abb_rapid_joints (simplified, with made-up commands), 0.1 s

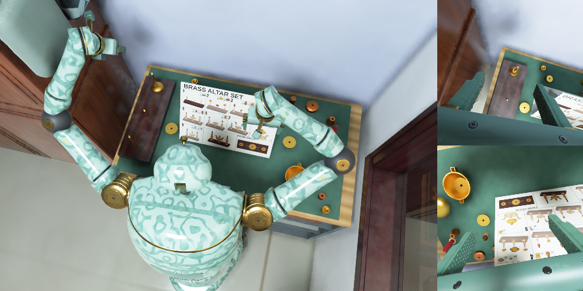R joints 147 50 -90 114 -104 134 -161, 424 -218 335, 0 0 -100, 0 100 0, 110. L joints 148 48 -81 78 -137 134 -19, 586 337 483, 53 0 -85, 0 -100 0, 75. Torso joints 163. Base. Camera -65 -164 1444, 34 8 -94, 16 -99 -2
T_ROB_R: MoveAbsJ [146.6,50.1,-90.4,113.7,-104.3,134.5,-161.4], v10, fine, tool0;
T_ROB_R: g_MoveTo 110.0;
T_ROB_L: MoveAbsJ [147.9,48.2,-81.5,78.4,-136.8,133.6,-18.7], v10, fine, tool0;
T_ROB_L: g_MoveTo 74.6;
Set_torso [163.3];
Set_base [0.0,0.0,0.0];

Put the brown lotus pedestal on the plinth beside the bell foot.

T_ROB_R: MoveAbsJ [146.5,50.1,-90.3,113.9,-104.2,134.4,-161.1], v10, fine, tool0;
T_ROB_L: MoveAbsJ [147.7,48.6,-81.2,79.0,-136.8,133.5,-18.2], v30, fine, tool0;
Set_base [-0.2,-0.1,0.0];
